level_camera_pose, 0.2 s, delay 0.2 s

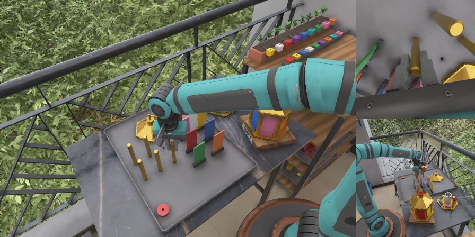R -70 656 508, 0 100 0, -99 0 12, 16. Camera 1479, -5 71 71, 100 8 0
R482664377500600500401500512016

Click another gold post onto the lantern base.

R482660377500600501401500512000
